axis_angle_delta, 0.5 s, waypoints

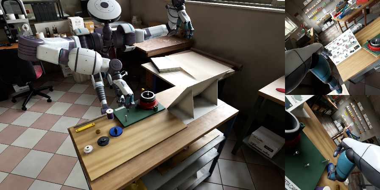R 723 -137 121, 18 -30 -94, 96 27 10, 19, tips 24 30 133, 26 86 135, 9 54 93. L 477 483 423, 0 0 -100, -100 0 0, 119, tips 21 14 152, 30 -130 154, 6 -130 154. Base. Camera 1467 -424 746, -72 41 -56, 49 87 0

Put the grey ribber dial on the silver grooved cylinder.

right position: 10.1 -17.9 -5.2; rotation: 0.79 0.39 0.47 21.8; gripper: 2.0; thumb: 0.0 0.0 0.0; index: 0.0 0.0 0.0; middle: 0.0 0.0 0.0
left position: 0.0 0.0 0.0; rotation: 0.80 0.58 0.15 0.1
base: 0.0 0.0 0.0
